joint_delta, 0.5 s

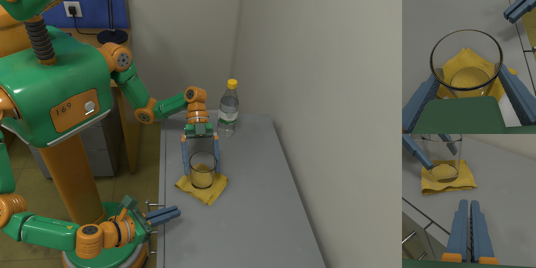R joints 48 26 -53 69 -68 51 -73, 458 30 49, 19 90 -39, 98 -20 1, 4. L joints 9 13 25 116 55 -95 -43, 423 184 54, 61 -53 -59, -65 -76 1, 80. Torso joints 726. Camera 761 -264 738, -45 57 -69, 76 65 5

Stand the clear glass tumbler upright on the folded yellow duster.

R500499501497501501497503 L448695589590719475648500
